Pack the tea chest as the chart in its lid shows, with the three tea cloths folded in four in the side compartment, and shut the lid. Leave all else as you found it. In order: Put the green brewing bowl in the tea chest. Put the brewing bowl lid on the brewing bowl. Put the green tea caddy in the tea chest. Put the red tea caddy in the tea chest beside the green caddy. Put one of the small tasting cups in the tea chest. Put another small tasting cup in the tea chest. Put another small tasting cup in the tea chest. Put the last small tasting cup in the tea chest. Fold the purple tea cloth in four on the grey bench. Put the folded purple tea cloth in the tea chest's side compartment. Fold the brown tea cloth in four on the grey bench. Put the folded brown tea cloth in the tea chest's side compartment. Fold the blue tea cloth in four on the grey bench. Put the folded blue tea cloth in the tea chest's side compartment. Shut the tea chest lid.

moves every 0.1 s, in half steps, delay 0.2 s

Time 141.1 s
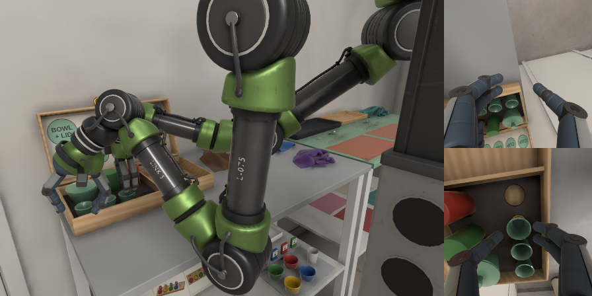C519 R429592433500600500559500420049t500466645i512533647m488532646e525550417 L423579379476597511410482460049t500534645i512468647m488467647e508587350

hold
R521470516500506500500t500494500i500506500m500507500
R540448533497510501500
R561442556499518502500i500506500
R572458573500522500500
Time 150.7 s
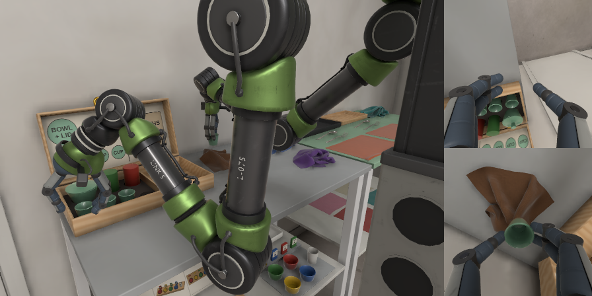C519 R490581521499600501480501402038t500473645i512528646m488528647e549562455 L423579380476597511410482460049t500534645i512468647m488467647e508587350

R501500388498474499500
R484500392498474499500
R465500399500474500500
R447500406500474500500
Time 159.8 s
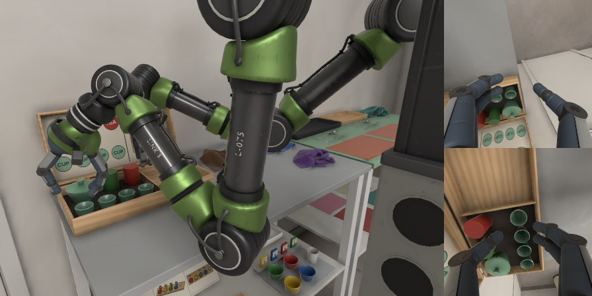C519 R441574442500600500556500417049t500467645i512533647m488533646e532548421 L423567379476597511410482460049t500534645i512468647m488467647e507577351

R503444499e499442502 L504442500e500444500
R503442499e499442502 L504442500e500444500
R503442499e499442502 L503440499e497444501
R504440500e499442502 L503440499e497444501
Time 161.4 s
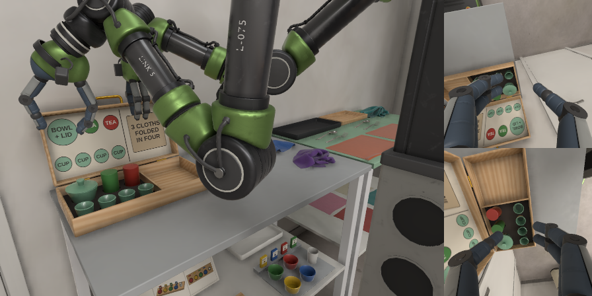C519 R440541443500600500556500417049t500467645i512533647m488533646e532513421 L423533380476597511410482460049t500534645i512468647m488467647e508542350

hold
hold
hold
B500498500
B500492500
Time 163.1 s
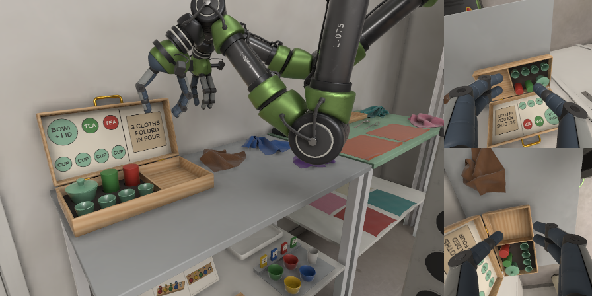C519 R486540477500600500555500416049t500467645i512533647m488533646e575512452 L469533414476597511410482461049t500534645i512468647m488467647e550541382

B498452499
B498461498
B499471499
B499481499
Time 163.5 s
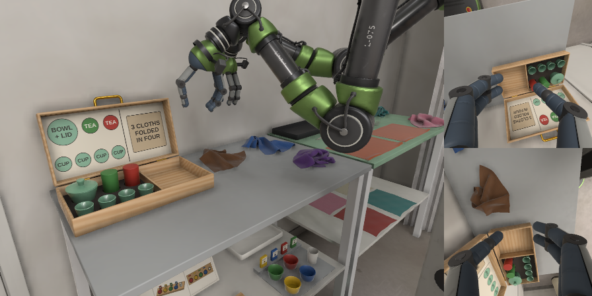C519 R507540492500600500555500416049t500467645i512533647m488533646e598512469 L489532430476596511410482461049t500534645i512468647m488467647e573541398

hold
hold
hold
hold
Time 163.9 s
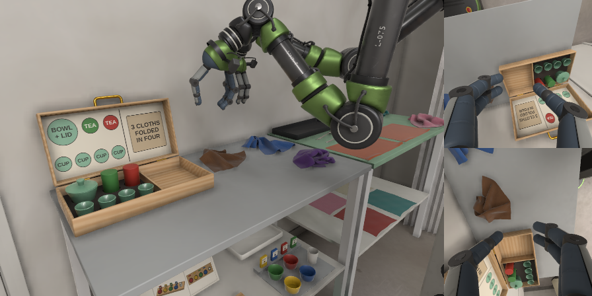C519 R511540495500600500555500416049t500467645i512533647m488533646e602512472 L493532432476596511410482461049t500534645i512468647m488467647e577541401

hold
hold
hold
hold
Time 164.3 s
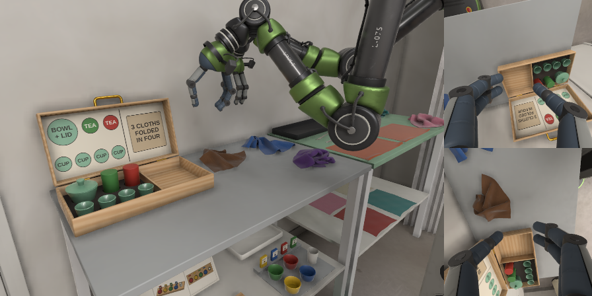C519 R510540494500600500555500416049t500467645i512533647m488533646e602512472 L492533432476597511410482461049t500534645i512468647m488467647e576541401

hold
hold
R531510519500502500500t500504501i500495500m500496501 L523520519499502497500t500495500i500505500m500505500
R561522542500504500500 L547540541496506495500
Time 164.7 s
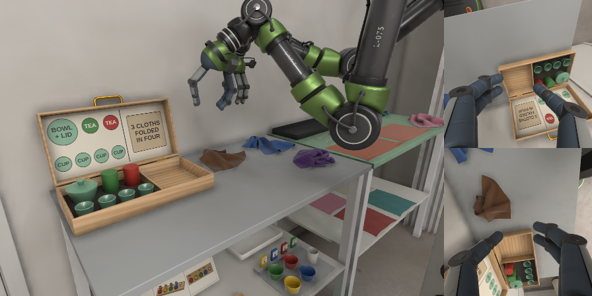C519 R511540495500600500555500416049t500467645i512533647m488533646e602512472 L492533432476597511410482461049t500534645i512468647m488467647e577541401

R587534561500508500500t500505500i500495500m500495500 L567558558494508494500t500495500i500505500m500505500
R597536567500508500500t500505500i500495500m500495500 L575564565493510493500t500495500i500505500m500506500
R597536567500508500500t500502500i500499500m500498500 L575566565494510491500t500499500i500501500m500502500
R595536566500508500500t500505499i500496499m500496499 L573568564495510490500t500495499i500503499m500504499
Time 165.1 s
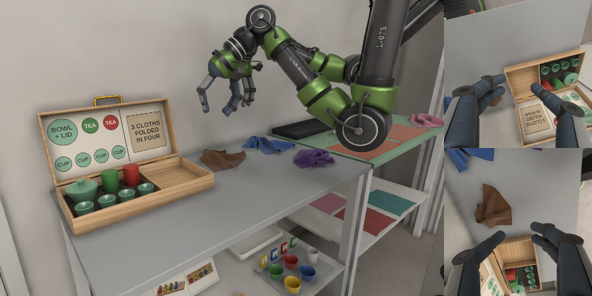C519 R519544501500600500552500415041t500471646i512528647m488529647e607517474 L499539438479597510408484464040t500529646i512472647m488472647e581541399

R592538564500508500500t500501500i500499500m500499500 L571568563496510491500t500499500i500501500m500502500
R594538565500508500500t500504499i500496499m500496499 L570568565495510492500t500495499i500503499m500504499
R595538566500508500500t500501500i500499500m500498500 L572568566494510491500t500499500i500500501m500501500
R597536567500508500500t500503500i500498500 L572566566494510491500t500496499i500503500m500503499
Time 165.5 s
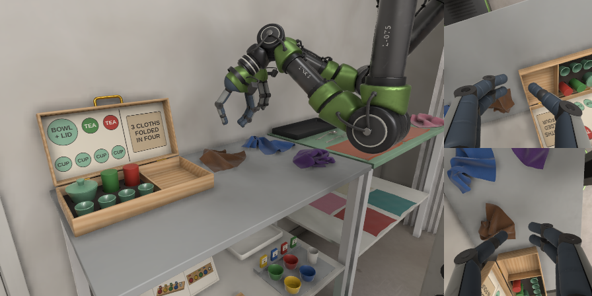C519 R534550512500600500549500413034t500474645i512525646m488525646e619526477 L510550449484598507406487470033t500526645i512475646m488475647e585541395

R598534566501510498500t500499500i500501500m500501500 L575564565496508491500t500500501i500500501m500501500
R599532564501512498500i500500501m500500501 L576560566496508491500t500501500i500501500m500499500
R599530561501514498500t500499500 L580556568t500502501m500499501
R600528560500516500500 L582550570499504494500
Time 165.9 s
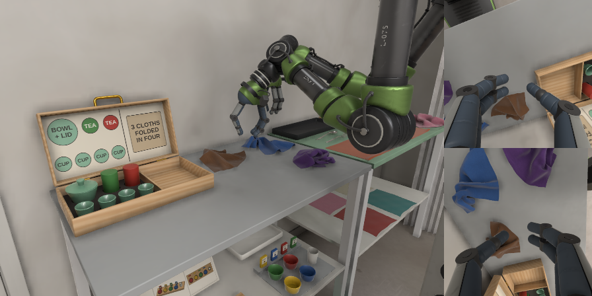C519 R549556523500600500544500410031t500476645i512524646m488524646e631532479 L522561459489599504404490475029t500523645i512476647m488478646e586541393

R600528560500516500500 L584548569499504494500
R602526559500516500500 L584546569
R602528559500516500500 L584544569499502494500
R602526559500516500500 L583544571499502494500
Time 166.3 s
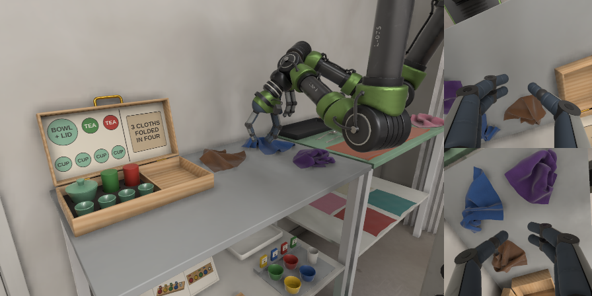C519 R565561533500600500536500407032t500475645i512524647m488524647e642536479 L534570470492600503403492478032t500525646i512476647m488476647e584541394

R601526561501516498500 L584544569499502494500
R601526561501516498500 L584544569499502494500
R600528560501516498500 L584544569499502494500
R601528558500516500500 L584544569499502494500
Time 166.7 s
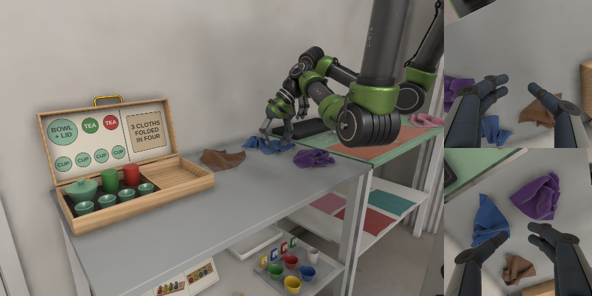C519 R583566544500600500527500404032t500475645i512524647m488524647e653539478 L549578483494600502402495479032t500525646i512476647m488476647e582541402

R601526558501518498500 L584544569499502494500
R602526559501518498500 L584544569500504496500
R601526558503518499500 L583544571500504496500
R601528558502516501500 L584544569499502494500
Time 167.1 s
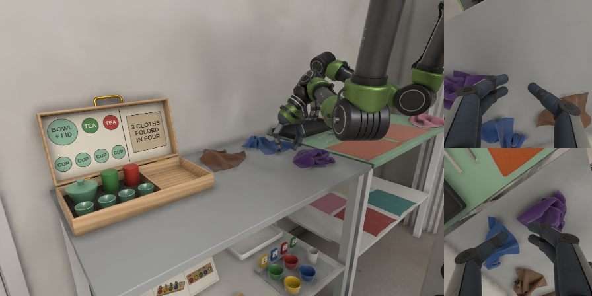C519 R597570552500600499519499402032t500475645i512524647m488524647e658540477 L561585493496600501402496480032t500525646i512476647m488476647e582540409

R601528558500516500500 L583544568499502494500
R594524556500514500500 L578542565499502494500
R569518541501510498500 L556530546500502496500
R539510520 L532516525
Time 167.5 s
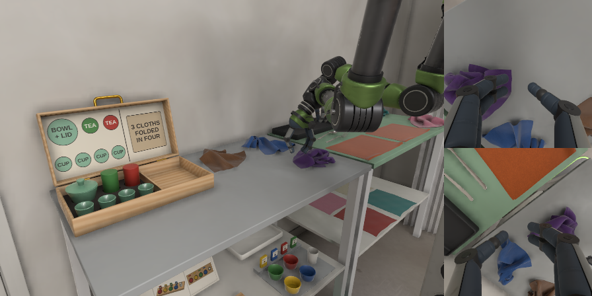C519 R613574562500600499510499400032t500475645i512524647m488524647e662540476 L574592505498600500402498481032t500525646i512476647m488476647e584538421

hold
R504498498
hold
hold
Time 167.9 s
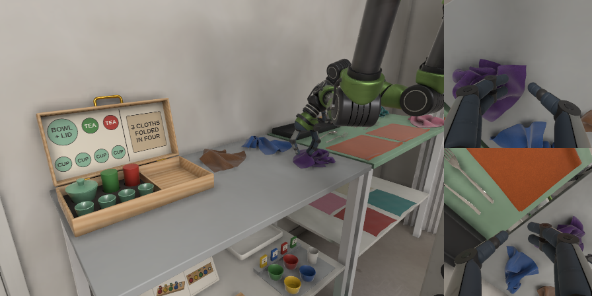C519 R620577566500600499507499400032t500475645i512524647m488524647e663540476 L580595510500600500402500482032t500525646i512476647m488476647e586536427

hold
hold
R498498496
R498498496
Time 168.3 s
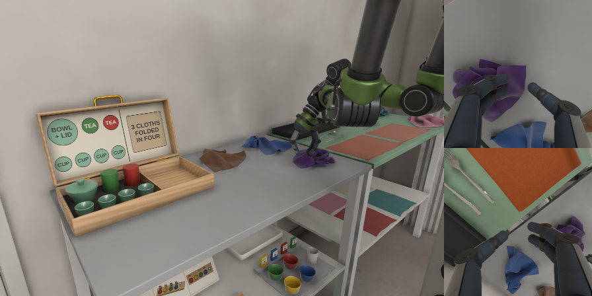C519 R620576566500600500507500400032t500475645i512524647m488524647e663540476 L580595510500600500402500482032t500525646i512476647m488476647e586536427

hold
hold
hold
L503514499500496500500t500498500i500501500m500502500
L506528501500490500500t500495498i500504499m500505498
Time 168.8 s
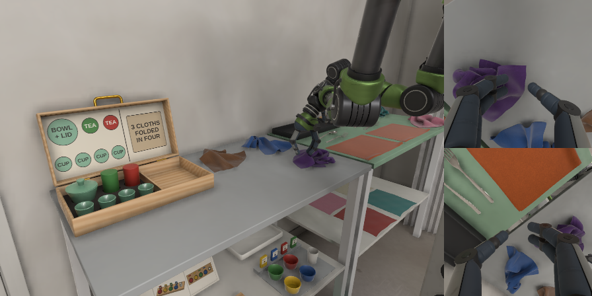C519 R620576566500600500507500400032t500475645i512524647m488524647e663540476 L580595509500600500402500482032t500525646i512476647m488476647e586536427

L508540503500486500500t500498500i500501500m500502500
L508540505500486500500t500496499i500503499m500504499
L505530503501490498500t500500501i500500501m500500501
Lm500499500
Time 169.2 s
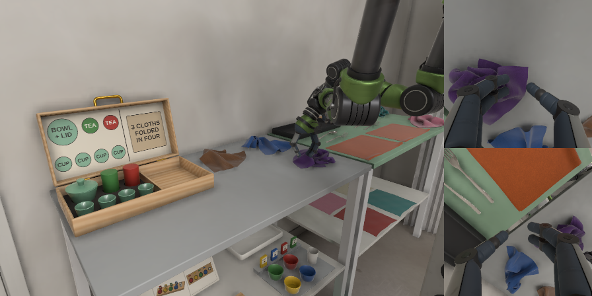C519 R620576566500600500507500400032t500475645i512524647m488524647e663540476 L581600510500600500403500477026t500522645i512478646m488479646e587536429

hold
Lt500501500m500499500
Li500501500
hold
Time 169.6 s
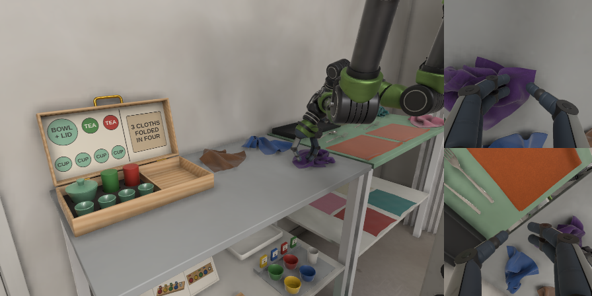C519 R620576566500600500507500400032t500475645i512524647m488524647e663540476 L582603511501600500404501474026t500522646i512478647m488479646e587535430

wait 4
L499500497
L500504496
L500508496
L499510497
L499512497
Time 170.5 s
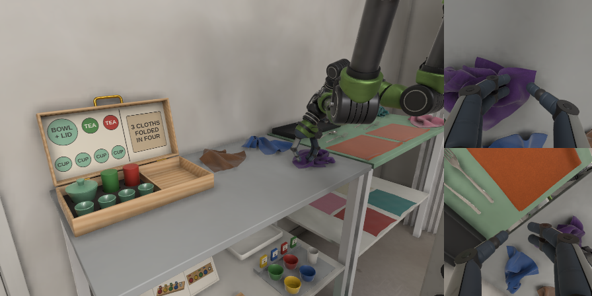C519 R620576566500600500507500400032t500475645i512524647m488524647e663540476 L582603510501600500404501474026t500522645i512479647m488479646e587535430

L499512497501498503500
L499512497
L499510497
L501510498500500500500
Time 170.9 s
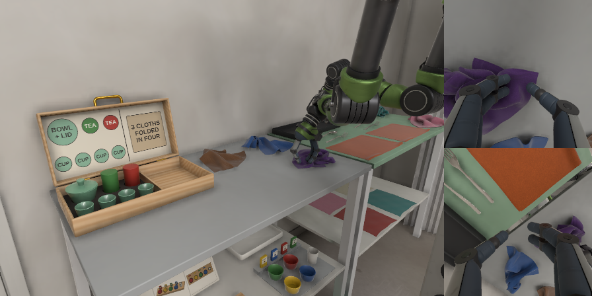C519 R620576566500600500507500400032t500475645i512524647m488524647e663540476 L581605510500600500404500473026t500522645i512479647m488479646e587535430

L499512497
L499512497
L499512497
L499512497
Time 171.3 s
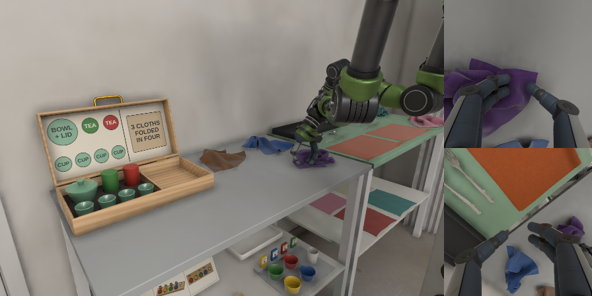C519 R620576566500600500507500400032t500475645i512524647m488524647e663540476 L581607510500600500404500473026t500522645i512479647m488479646e587535431

L499498497m500499501
Li500499500
hold
Li500499500
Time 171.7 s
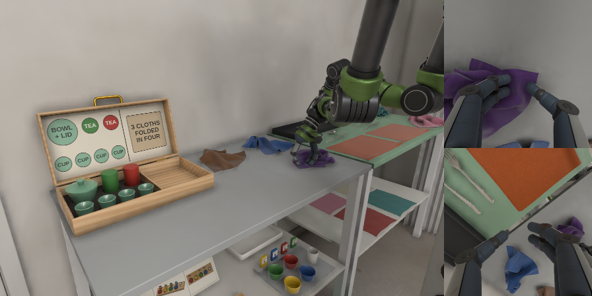C519 R620576566500600500507500400032t500475645i512524647m488524647e663540476 L582607510500600500404500473026t500522645i512479647m488479646e587535431

Li500499500
Lm500499501
hold
L501502498
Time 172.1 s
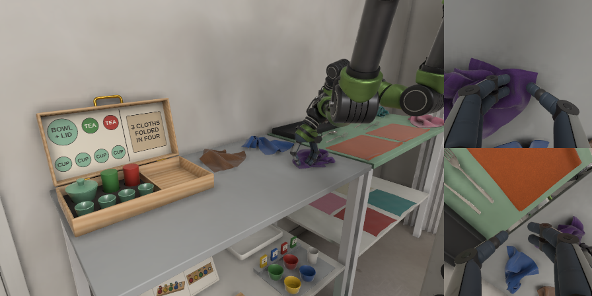C519 R620576566500600500507500400032t500475645i512524647m488524647e663540476 L581607510500600500404500473026t500522645i512479646m488479647e587535431

L501504498
Lm500498500
hold
Li500500501
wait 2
L499504497t500495500i500505500m500504500
hold
Li500505500m500504500
Lt500495500i500505500m500504500
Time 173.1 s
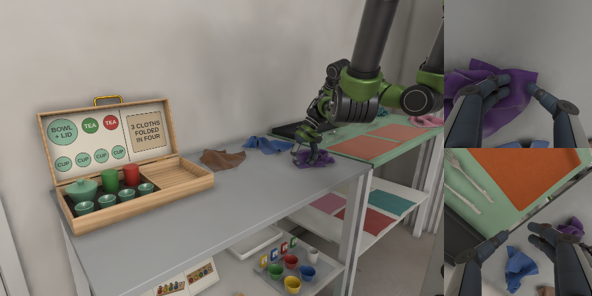C519 R620576566500600500507500400032t500475645i512524647m488524647e663540476 L582607511500600500404500473025t500522645i512480647m488480646e587535431

Lt500495500i500505500m500504500
Lt500495500i500505500
Lt500495500i500505500m500504500
Lt500495500i500504500
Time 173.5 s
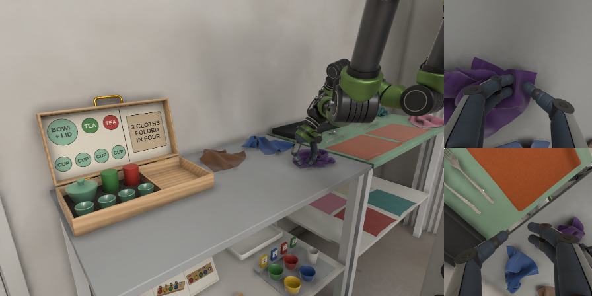C519 R620576566500600500507500400032t500475645i512524647m488524647e663540476 L582607511500600500404500473013t500516645i512485646m488484646e587535431

Lt500495500i500504500m500503501
Lt500495500i500504500m500504501
L498504496t500495500i500504500
Lt500495500i500505500m500505500
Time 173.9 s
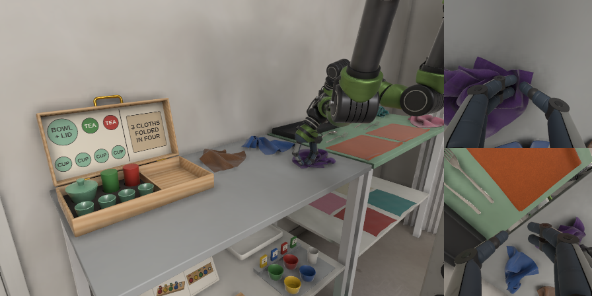C519 R620576566500600500507500400032t500475645i512524647m488524647e663540476 L582607511500600500404500473003t500509646i512490646m488488646e587535431

Lt500494500i500505500m500505500
Lt500498499i500506500m500506500
Li500501499m500506499
Lt500496498i500503499m500502499
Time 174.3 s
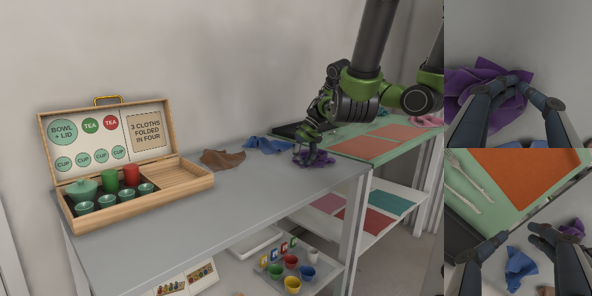C519 R620576566500600500507500400032t500475645i512524647m488524647e663540476 L582607511500600500404500473000t500507647i512491648m488490647e587535431

L499504494t500487494i500509496m500508496
Lt500479489i500516493m500514493
Lt500473485i500520490m500519491
L499504497
Lt500476486
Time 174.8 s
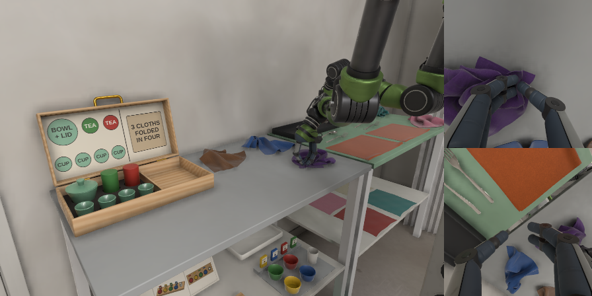C519 R620576566500600500507500400032t500475645i512524647m488524647e663540476 L582607511500600500404500473000t500506646i512493647m488493646e587535431

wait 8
L499506497
L499504497
hold
hold
hold
hold
hold
L498498496
L498490496
L496484495
L497478498
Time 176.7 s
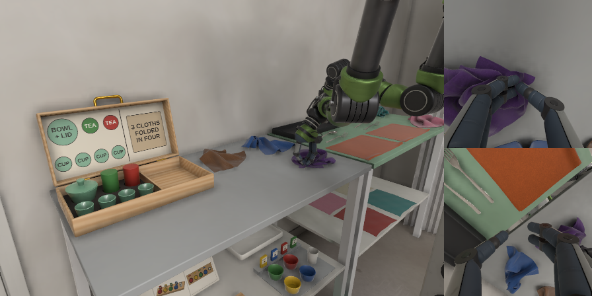C519 R620576566500600500507500400032t500475645i512524647m488524647e663540476 L582607511500600500404500473000t500504645i512494646m488493646e587535431

L496476495
L498476496
L497476498
L497478498
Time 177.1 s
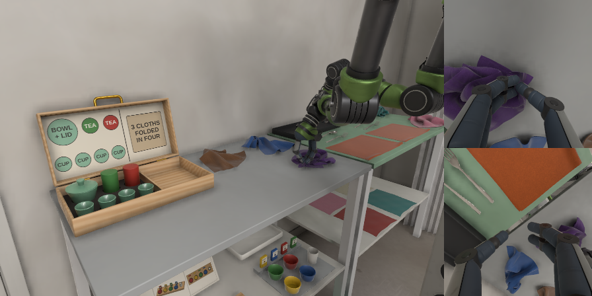C519 R620576566500600500507500400032t500475645i512524647m488524647e663540476 L581604510500600500404500473000t500504645i512494646m488493646e587535430

L497484498
hold
hold
hold
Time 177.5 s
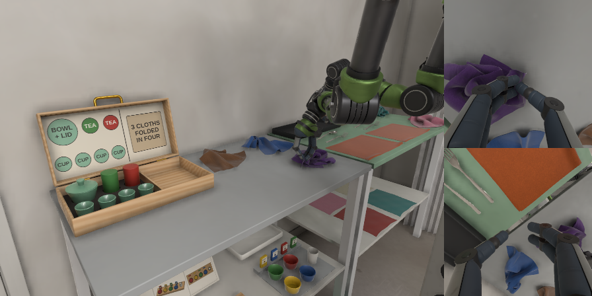C519 R620576566500600500507500400032t500475645i512524647m488524647e663540476 L580601510500600500404500473000t500504645i512494646m488493646e586535430

hold
L501498498
hold
R494500494500498500500t500501500i500498499m500498499 L494498499500506500500
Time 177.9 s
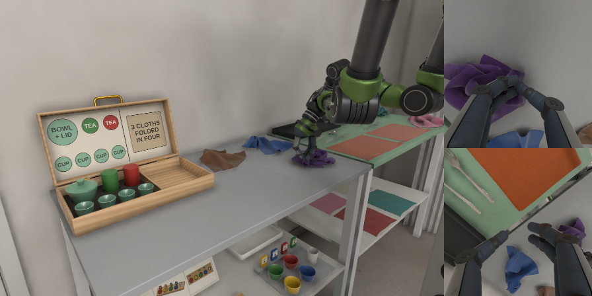C519 R620576566500600500507500400032t500475645i512524647m488524647e663540476 L580601510500600500404500473000t500504645i512494646m488493646e586535430

R485506486500492500500t500504499i500495498m500495498 L484498499500516500500
R475510480500488500500t500501500i500498499m500498499 L473498498500526500500
R469514474500486500500t500503499i500497499m500497499 L469498497500532500500
R465514473500486500500t500505498i500495499m500495499 L466498498500534500500
R465514473500484500500t500500501i500501501m500501501 L466498498502534501500
